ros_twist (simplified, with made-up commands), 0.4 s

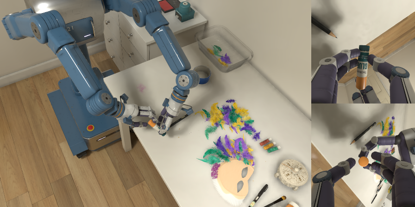R 697 78 126, 22 67 -71, 22 67 71, 31, tips 0 -24 145, 12 24 147, -12 24 147. L 735 116 91, 16 -54 -82, 80 -42 43, 13, tips 0 16 144, 12 -13 146, -12 -15 146. Camera 1190 -192 1022, -50 31 -81, 50 87 2

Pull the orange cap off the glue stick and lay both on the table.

right_twist: {linear: {x: 0.006, y: 0.010, z: -0.012}, angular: {x: 0.00, y: 0.00, z: 0.00}}
right_gripper: {position: 0.034}
right_thumb: {thumb_x: 0.000, thumb_y: 0.000, thumb_z: 0.000}
right_index: {index_x: 0.000, index_y: 0.000, index_z: 0.000}
right_middle: {middle_x: 0.000, middle_y: 0.000, middle_z: 0.000}
left_twist: {linear: {x: 0.000, y: 0.000, z: 0.000}, angular: {x: 0.00, y: 0.00, z: 0.00}}
left_gripper: {position: 0.000}
left_thumb: {thumb_x: 0.000, thumb_y: 0.000, thumb_z: 0.000}
left_index: {index_x: 0.000, index_y: 0.000, index_z: 0.000}
left_middle: {middle_x: 0.000, middle_y: 0.000, middle_z: 0.000}
